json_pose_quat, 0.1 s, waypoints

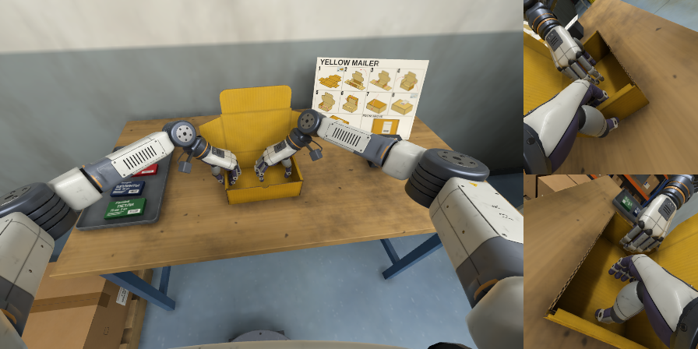R 601 -61 31, 0 2 -100, -11 99 2, 72, tips 15 3 124, 21 90 125, 4 90 125, -12 91 122, -27 91 109. L 579 97 36, 0 0 -100, -10 99 0, 5, tips 15 -37 124, 21 -57 124, 4 -57 123, -12 -57 121, -28 -58 109. Base. Head -2 49. Camera 127 -3 580, 66 -2 -75, -3 -100 0
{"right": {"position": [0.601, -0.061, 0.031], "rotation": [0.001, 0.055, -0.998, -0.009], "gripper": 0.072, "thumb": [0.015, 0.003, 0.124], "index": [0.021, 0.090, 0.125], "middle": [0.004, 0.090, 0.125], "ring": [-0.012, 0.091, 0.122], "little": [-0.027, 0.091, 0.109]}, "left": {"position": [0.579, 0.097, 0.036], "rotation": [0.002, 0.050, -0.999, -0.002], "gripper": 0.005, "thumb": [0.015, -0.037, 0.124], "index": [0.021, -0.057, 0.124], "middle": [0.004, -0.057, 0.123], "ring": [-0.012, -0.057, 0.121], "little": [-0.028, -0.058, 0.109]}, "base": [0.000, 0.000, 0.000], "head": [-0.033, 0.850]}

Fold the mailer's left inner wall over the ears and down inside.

{"right": {"position": [0.602, -0.061, 0.030], "rotation": [0.001, 0.060, -0.998, -0.010], "middle": [0.004, 0.090, 0.126], "little": [-0.028, 0.092, 0.109]}, "left": {"position": [0.579, 0.094, 0.038], "gripper": 0.000, "thumb": [0.015, -0.036, 0.124], "ring": [-0.012, -0.058, 0.121], "little": [-0.028, -0.059, 0.109]}, "head": [-0.030, 0.841]}
